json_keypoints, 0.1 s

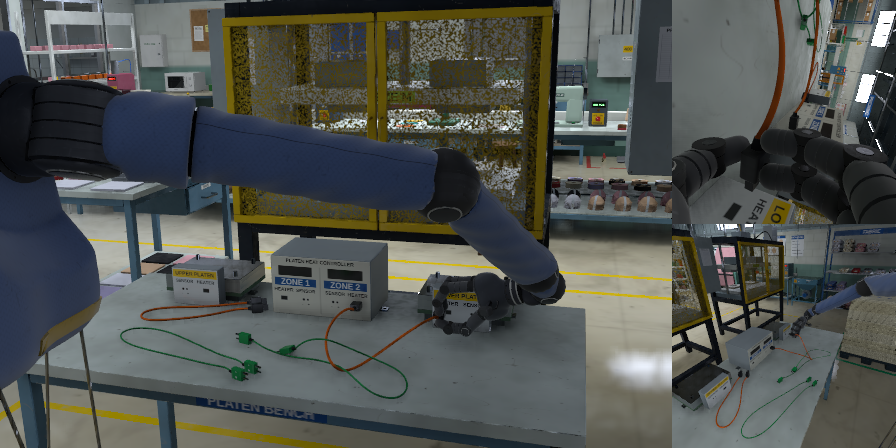R 776 -637 88, 14 94 -31, -5 32 94, 11, tips 0 -42 174, 15 -9 159, -15 -9 158. Base. Camera -831 -931 700, 92 31 -24, 31 -95 -3
{"arm": {"points": [759.3, -749.9, 126.2, 777.0, -642.2, 74.0, 775.5, -632.3, 102.9], "thumb": [0.0, -42.5, 173.9], "index": [15.2, -9.4, 159.4], "middle": [-15.2, -9.5, 157.5]}, "base": [0.0, 0.0, 0.000]}

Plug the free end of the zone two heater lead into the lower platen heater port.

{"arm": {"points": [774.8, -749.6, 112.2, 791.8, -639.8, 65.7, 790.8, -633.5, 84.6], "thumb": [0.0, -28.0, 170.4], "index": [15.2, -12.3, 157.4], "middle": [-15.2, -20.9, 148.6]}, "base": [0.0, 0.0, -0.001]}
